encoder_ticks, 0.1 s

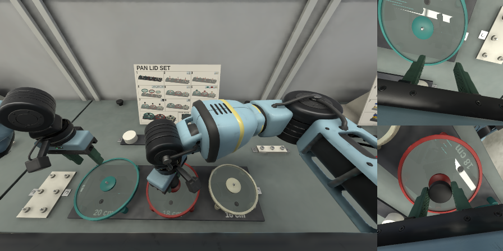R joints 111 5 -93 112 -93 88 -135, 330 51 85, 0 0 -100, -88 48 0, 42. L joints 107 72 -79 128 91 -95 56, 381 320 126, 0 0 -100, 2 100 0, 57. Torso joints 434. Base. Head 0 46. Camera 180 0 495, 70 0 -72, 0 -100 0
3315,2108,995,3320,989,3051,516,42,3266,2864,1146,3509,3087,969,2681,57,434,0,0,2048,2047,2571

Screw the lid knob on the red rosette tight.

3307,2108,1002,3320,983,3060,829,39,3266,2864,1145,3509,3087,969,2681,57,434,0,0,2048,2047,2570
